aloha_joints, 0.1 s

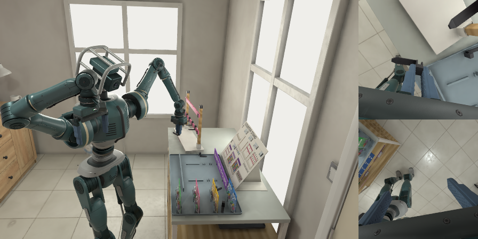R joints 166 57 -128 97 -50 115 -145, 333 -338 509, 1 0 -100, 0 -100 0, 110. L joints 6 136 -60 125 121 -30 -106, 195 508 154, 1 0 -100, 100 -8 1, 12. Torso joints 489. Base. Camera 1034 -897 933, -47 79 -38, 85 52 3
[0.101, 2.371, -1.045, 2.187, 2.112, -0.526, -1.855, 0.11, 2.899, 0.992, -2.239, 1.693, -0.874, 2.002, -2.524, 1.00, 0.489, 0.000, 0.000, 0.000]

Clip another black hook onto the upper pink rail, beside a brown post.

[0.251, 2.414, -1.161, 2.087, 2.241, -0.659, -1.969, 0.00, 2.899, 0.995, -2.239, 1.698, -0.876, 1.999, -2.522, 1.00, 0.491, 0.000, 0.000, 0.000]
